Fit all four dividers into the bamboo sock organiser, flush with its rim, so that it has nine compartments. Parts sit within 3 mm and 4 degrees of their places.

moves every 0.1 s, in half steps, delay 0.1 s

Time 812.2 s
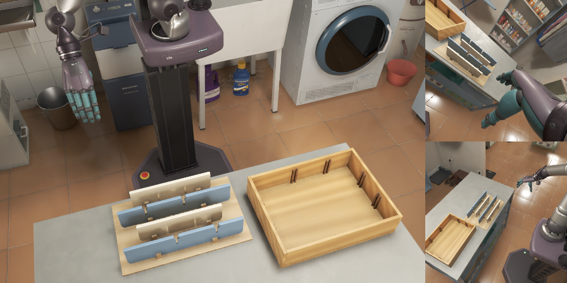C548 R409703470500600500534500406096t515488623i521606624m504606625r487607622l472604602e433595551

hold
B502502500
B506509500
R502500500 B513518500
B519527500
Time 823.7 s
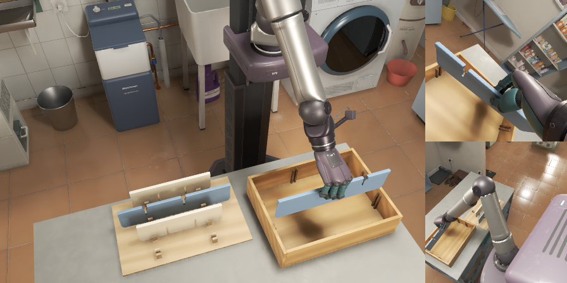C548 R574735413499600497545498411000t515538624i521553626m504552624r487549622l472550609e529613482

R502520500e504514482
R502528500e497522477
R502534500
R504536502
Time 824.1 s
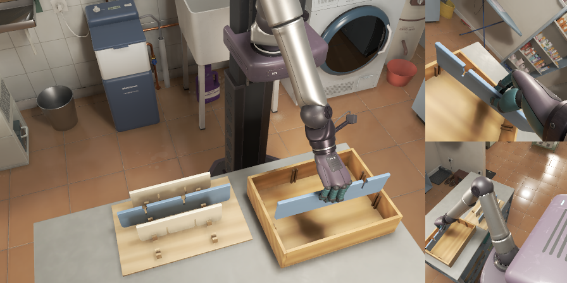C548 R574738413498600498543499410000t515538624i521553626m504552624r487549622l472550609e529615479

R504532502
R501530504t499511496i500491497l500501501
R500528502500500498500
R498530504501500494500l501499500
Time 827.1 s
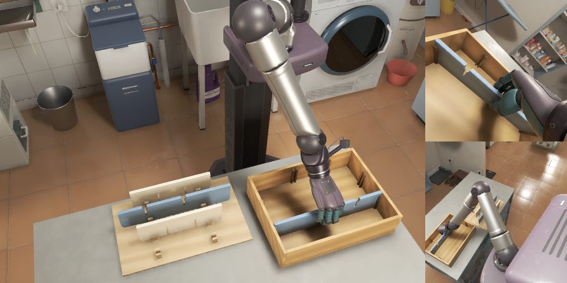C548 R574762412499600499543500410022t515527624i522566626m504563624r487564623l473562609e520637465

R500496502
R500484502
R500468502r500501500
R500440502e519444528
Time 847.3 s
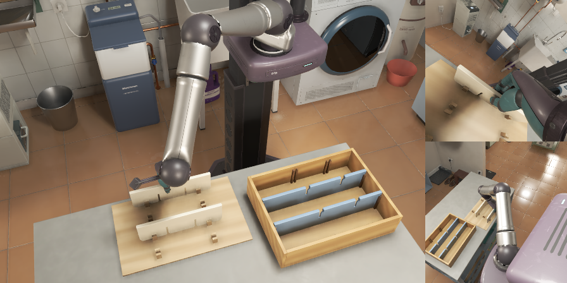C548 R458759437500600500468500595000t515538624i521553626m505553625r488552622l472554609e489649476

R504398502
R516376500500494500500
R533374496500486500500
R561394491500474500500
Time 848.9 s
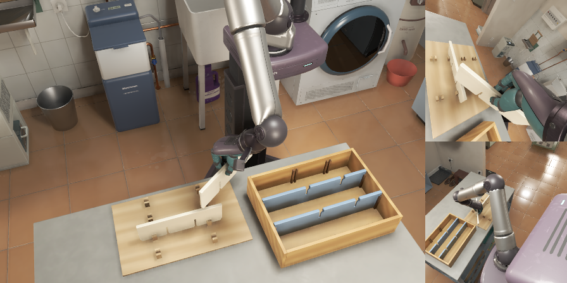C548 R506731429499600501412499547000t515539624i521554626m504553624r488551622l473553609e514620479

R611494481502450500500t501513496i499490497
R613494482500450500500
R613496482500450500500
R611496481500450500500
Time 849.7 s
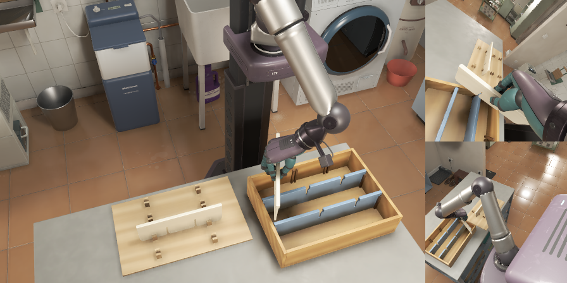C548 R541730422498600502400498495000t515538625i521553626m504553624r488551622l473553609e529619475

R609498483500450500500
R607506483500452498500
R601516484500456498500i500490496m500499500
R576526487502466500500
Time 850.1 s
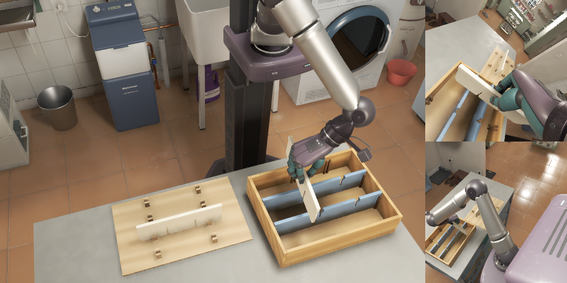C548 R556730420497600502404498471000t515538625i521553626m504553624r488551622l473553609e534620473

R551532492500476500500
R525524497
hold
R502504502
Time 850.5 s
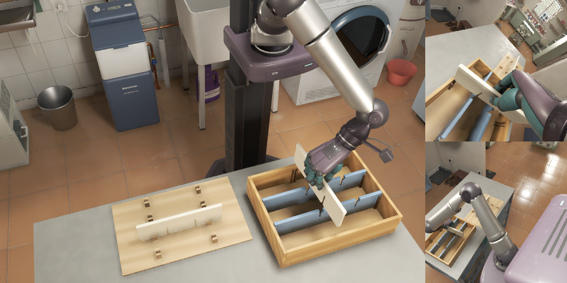C548 R567735418497600502410498456000t516538625i522553626m504553625r488551622l473553609e539624469

hold
hold
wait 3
R496498501
R494498501
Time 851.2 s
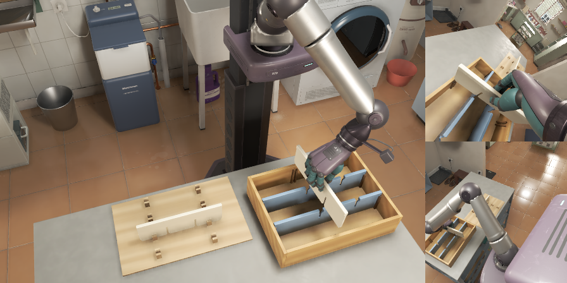C548 R567735418497600502410498456000t516538625i522553626m504553625r488551622l473553609e539624469

hold
hold
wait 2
R500502502504502500500
R500504500506504501500
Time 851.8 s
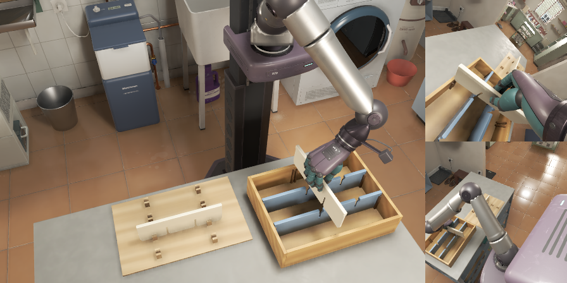C548 R566735418497600502410498456000t516538625i522553626m504553625r488551622l473553609e539624469

R500508500508506501500
R498510498508508501500
R498512498508510503500
R498514498508510503500
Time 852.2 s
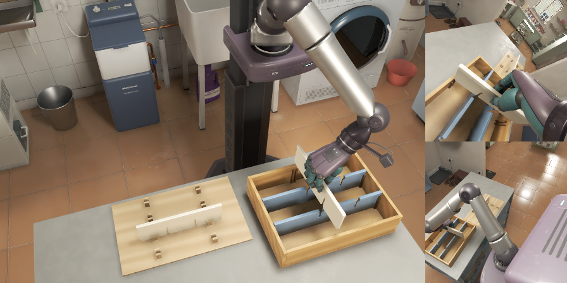C548 R567736418497600505409499458000t516538625i522553626m504553625r488551622l473553609e539626468

R498522500
R498530500
R500534500
R500532496
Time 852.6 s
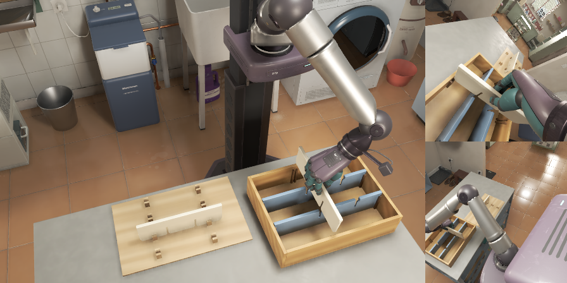C548 R566740417496600509407499462000t516538625i522553626m504553625r488551622l473553609e541630465

R500530498498500498500
R500528502496500498500
R497528506492500497500
R497528508490500497500
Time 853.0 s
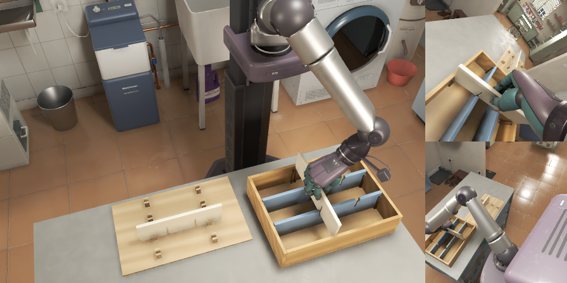C548 R567745417496600508407500462000t515538625i522553626m504553625r488551622l473553609e541632463

R497520506490500497500
hold
hold
hold
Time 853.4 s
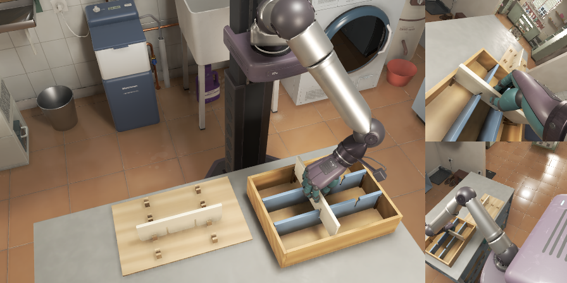C548 R566748418498600504407499462000t515538625i522553626m504553625r488551622l473553609e542633463

hold
R500510502
R500524502498500500500
R500540504
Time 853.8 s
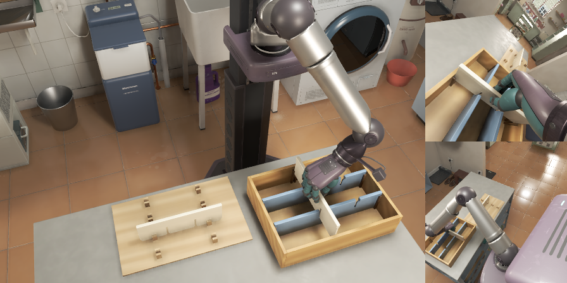C548 R566749418498600503407499462000t515538625i522553626m504553625r488551622l473553609e542633463

R498550504
R498552502498500500500
R498548502
R498536502t502514495i498490496m499500500r500497499
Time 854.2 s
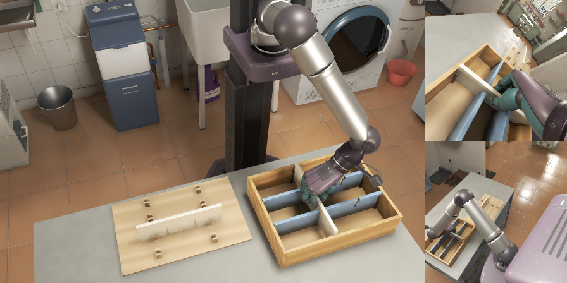C548 R566758418498600502407499462000t515538625i522553626m504553625r488551622l473553609e543639460

R500524502
R500514502
hold
hold
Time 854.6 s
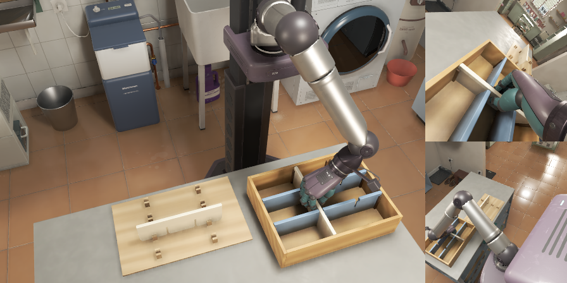C548 R566761418498600502407499462000t515538625i521553626m503553625r487551622l473553609e544641459

hold
Rt501507498i500495498r500498499
R498500502t501500500i500500501r500500501
Rt500498500i500502500m500502500r500502500l500502500
Rt500496500i500504500m500505500r500505500l500505500
Rt500491499i500512499m500511500r501511499l500510500
Rt500488499i500515499m500512500r501514500l499513500
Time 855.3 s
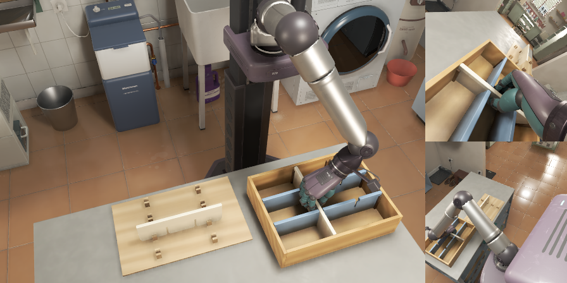C548 R566761418498600502407499462004t515536625i521555626m503555625r487553622l473555609e544641459

Rt500492500i500510500r501509499l500511500
Ri500504500r500507500l500507500
R500496502
R500486502t500501500
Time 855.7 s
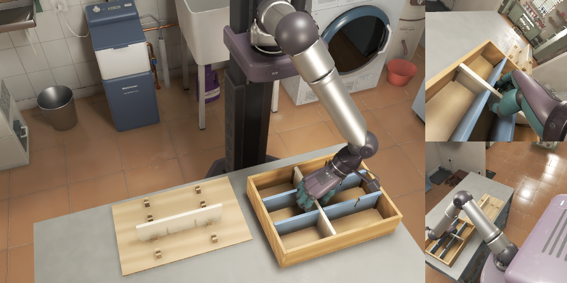C548 R566761418498600502407499462027t515525624i521568626m503567625r488566621l473569609e544641459

R500470502
R498444502m501501500
R494420501500498500500
R472414501500488500500
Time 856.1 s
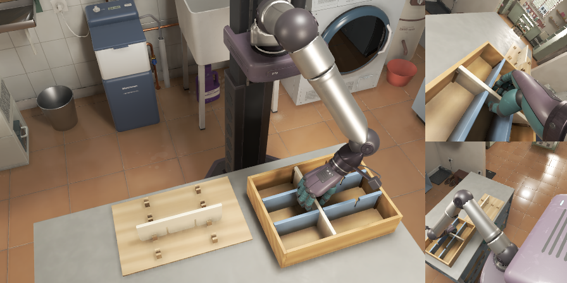C548 R566757418498600502407499462027t515526624i521568625m504567625r488568622l473570609e543639460

R446422497500476500500
R420446496500464500500
R404468494500456498500
R394486495500452498500
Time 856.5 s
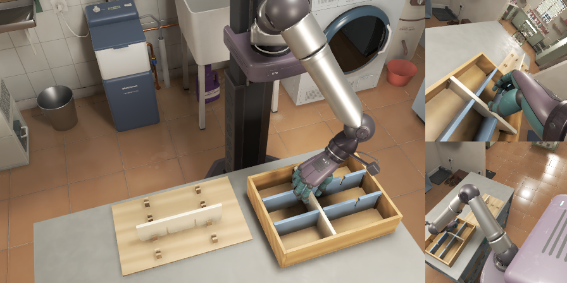C548 R560745417498600501412499453027t515526624i521568625m504568625r488568622l473570609e537628467

R392494495500452498500
R392498495500450498500
R392500495500450500500
R392500495500450500500e426482545
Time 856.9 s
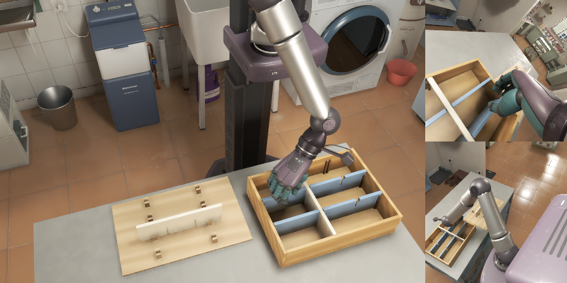C548 R542744415499600501429500430027t515526624i521568625m504568625r488568622l473570609e523620475

R390502497500450498500
R390500497498450498500
R390502497498450498500
R392500497498450498500
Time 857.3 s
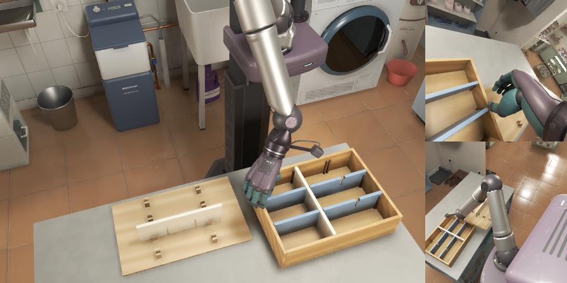C548 R525744414499600501451500413027t515526624i521568625m504568625r488568622l473570609e511618483

R392500495500450500500
R392500495500450500500
R392502497500450500500
R390502497498450498500
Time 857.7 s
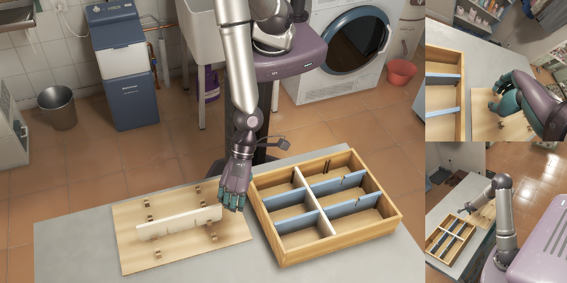C548 R510744412499600501473500404027t515526624i521568625m504568625r488568622l473570609e504619487

R390502497498450498500
R390500497498450498500
R392500497500450500500e441538523
R394500497500452500500e450542514
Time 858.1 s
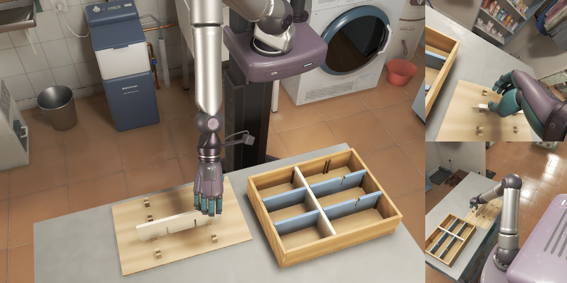C548 R493745411500600500500500400027t515526624i521568625m504568625r488568622l473570609e492624493

R400500496498456500500e455544507
R420500498498464500500e463540504
R442500499498474500500e471532503
R468498502500484500500
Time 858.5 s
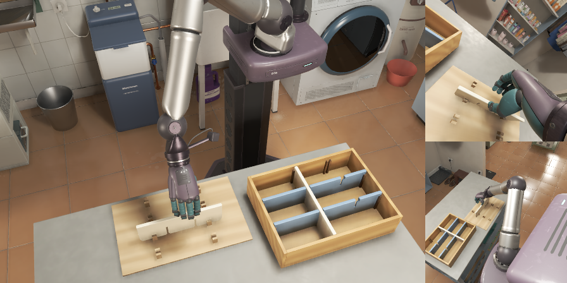C548 R477745410500600500525500403027t515526624i521568625m504568625r488568622l473570609e484630494

R486498502
R496498501
hold
hold
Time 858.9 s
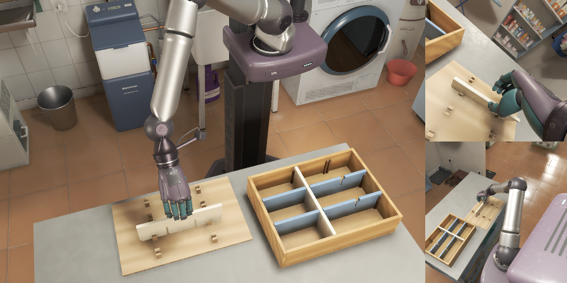C548 R473745410500600500532500405027t515526624i521568625m504568625r488568622l473570609e483632494

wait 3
R504498502
R506498503
hold
hold
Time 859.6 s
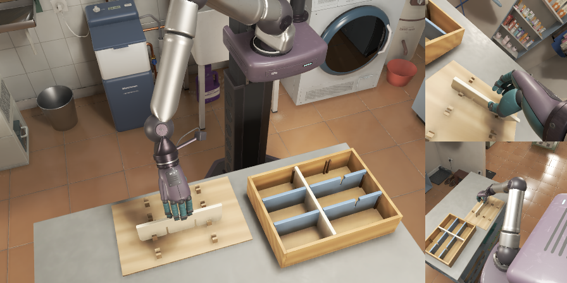C548 R473745410500600500531500405027t515526624i521568625m504568625r488568622l473570609e483632494

hold
hold
R500508502
R500522504
R500540504
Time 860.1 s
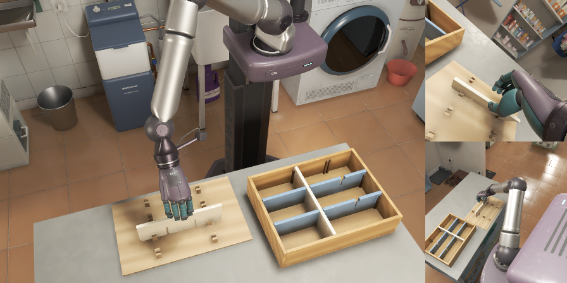C548 R473746410500600500531500405027t515526624i521568625m504568625r488568622l473570609e483632494

R501554504
R502560502
R502560502t500505500i500495500m500496500r500495500l500495500
R502548502
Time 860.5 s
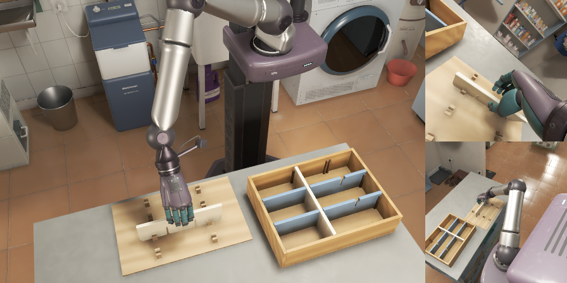C548 R473754410500600500532500405027t515526624i521568625m504568625r488568622l473570609e480638493

R500536502t500505500i500495500m500496500r500495500l500495500
Rt500504500i500495500m500496500r500495500l500496500
R501510504t500504500i500495500m500496500r500495500l500496500
Rt500505500i500495500m500496500r500495500l500496500
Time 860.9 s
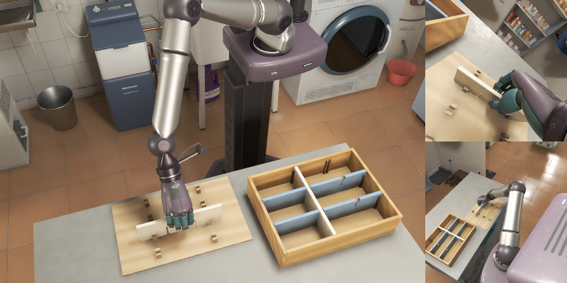C548 R473760410500600500532500405014t516533625i521561625m504562625r488561622l473563609e477643492

Rt499505500i500495500m500496500r500495500l500496500
Rt499505500i500495500m500496500r500495500l500496500
Rt500505500i500494500m500496500r500495500l500496500
Ri500495500m500496500r500495500l500496500
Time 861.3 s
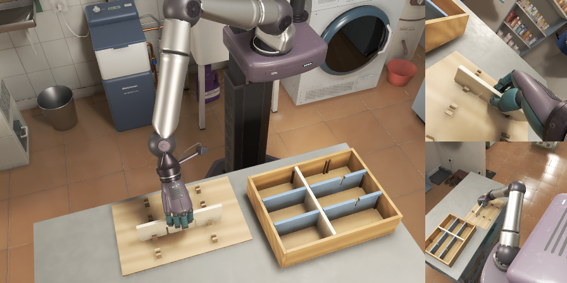C548 R473760410500600500531500405002t515538625i521555626m504557625r488554622l473557609e477643492

Rt500500499i500499499m500496500l500496500
Rm500495500r500500499l500497500
Rt500508498i500495499m500501500r500498499l500495500
Rt501514497i500493499m500501499r500499500
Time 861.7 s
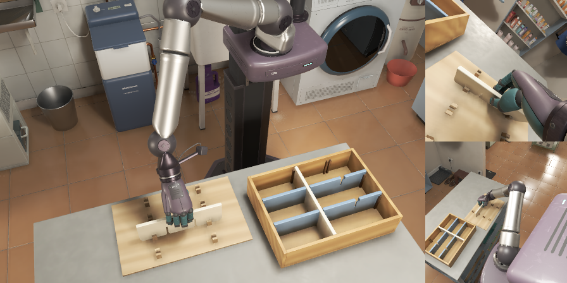C548 R473760410500600500532500405002t515536625i521554625m504553625r488552622l472553609e477643492

Rt502518495i499490497m500499499r500499499l501500500
R500496502m500498499r500497499l501498499
R500482502
R500462502i499490496r501498499l501498499
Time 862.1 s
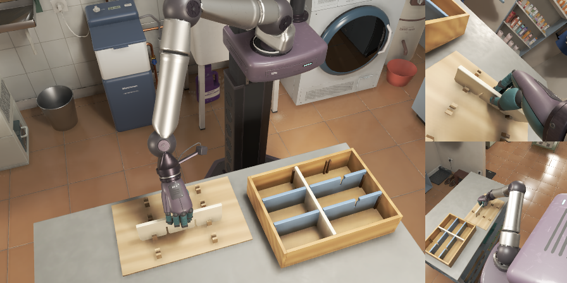C548 R473760410500600500532500405000t515538625i521553626m504553625r487552622l472553609e477643492

R502426502r501497499
R506396503
R520376504500506502500
R541374507500514502500i499488495l499500500
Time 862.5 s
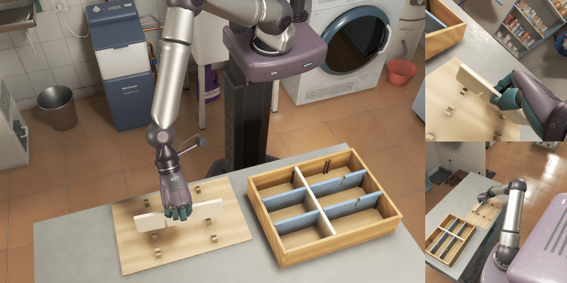C548 R473749410500600500531500405000t515539625i522554626m504553625r488551622l473552609e480637494

R577396511500526500500
R609424515500536500500
R633454518500544500500
R645474520500548502500t500516494i498489496l501499500
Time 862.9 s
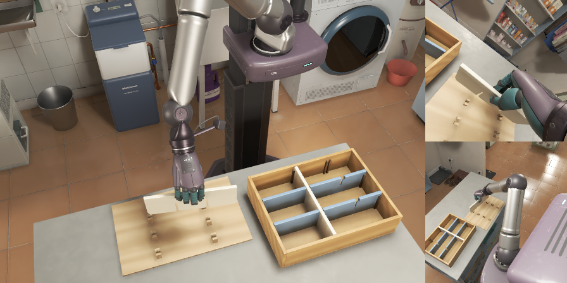C548 R485734411500600500518500402000t516539625i523553626m504553625r488551622l472553609e491621497

R649486520500550502500
R650492522502550502500
R648494522502550502500e655452465
R648492522500550502500e667460470
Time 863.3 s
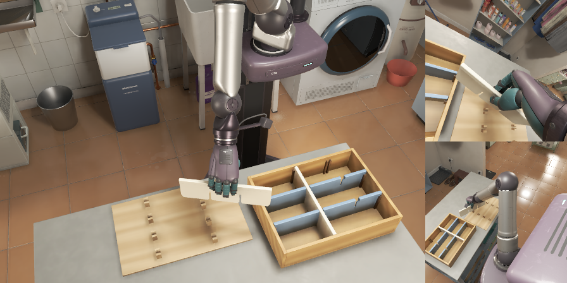C548 R508732414499600501491500400000t515539625i522554626m504553625r488551622l473552609e508610495

R648492522500550502500e664470478
R648492524500550504500t500515495i498487495l501499500e651480486
R648494524500550504500
R648496524502550502500
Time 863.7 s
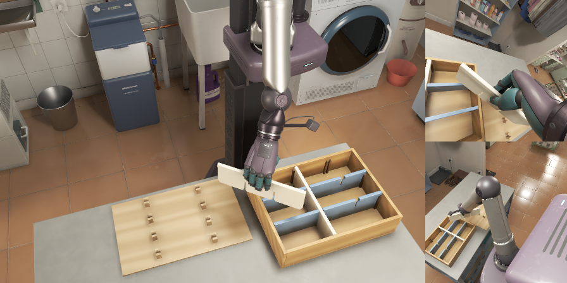C548 R534730417498600500461499408000t515539625i522553626m504553625r488551622l473552609e538604491

R648498524502550502500
R648498524502550502500
R648498524502550502500
R650496524502550502500
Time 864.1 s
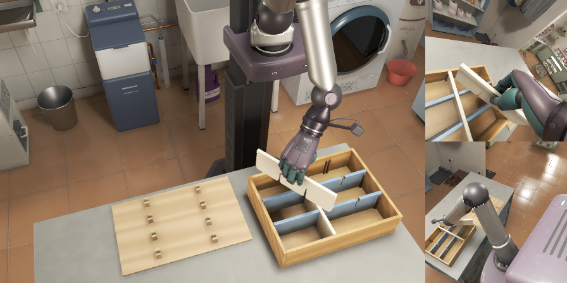C548 R557730420497600501438498422000t515539625i522553626m504553624r488551622l473552609e550606489

R650496524500550500500
R648498524500550502500
R642508523500550502500
R632518522502546502500
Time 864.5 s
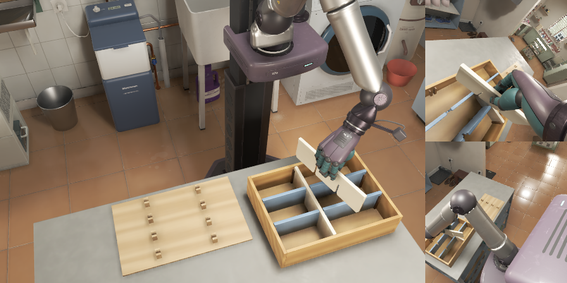C548 R578730423496600501421498439000t515539625i522553626m504553624r488551622l473552609e559610485

R601528516502534500500
R563532512500522500500
R530524506
hold
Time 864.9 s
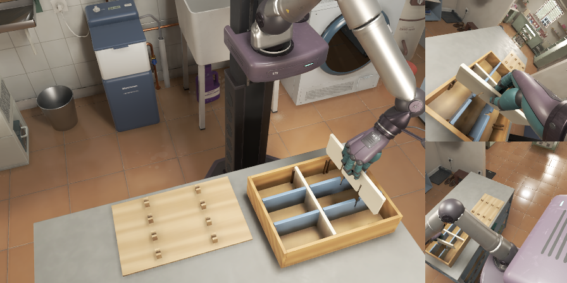C548 R594734426496600502411497455000t515539625i522553626m504553624r488551622l473552609e571620479

hold
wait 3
R496498501
R494498501
R492498501
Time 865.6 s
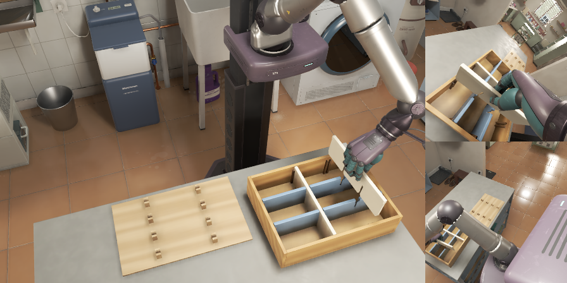C548 R594735426496600502411497455000t515539625i522553626m504553624r488551622l473552609e572621478

hold
Rm499500500
hold
hold
R498502500502502500500
